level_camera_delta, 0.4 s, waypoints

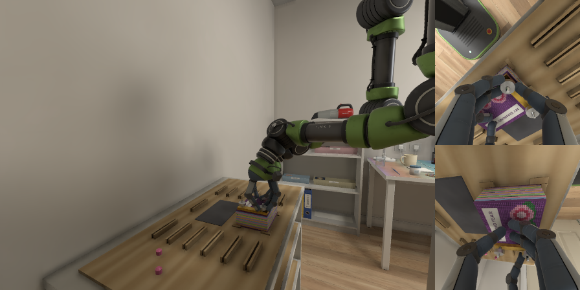R 147 270 702, -35 90 -25, 84 19 -50, 3, tips 0 -11 145, 12 10 147, -12 10 146. L 137 268 606, 2 100 -1, -97 1 -25, 16, tips 0 19 144, 12 -13 145, -12 -15 145. Base. Camera 357, 0 11 99, 100 3 0

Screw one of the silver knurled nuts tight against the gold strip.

R502508500500500499509t500499500i500518506m500500500 L498500501501592501485t500495499i500504499m500505499 B500500500
